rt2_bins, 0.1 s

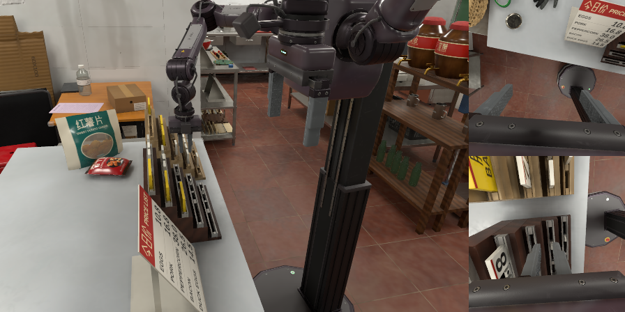R 432 -217 188, 0 0 -100, -99 11 0, 19. L 405 454 547, 0 0 -100, 0 -100 0, 110. Base. Camera 664 895 743, -31 -83 -46, -94 34 3

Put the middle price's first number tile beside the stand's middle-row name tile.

0 123 110 126 128 128 128 211 128 128 128 128 128 128 0 128 128 128
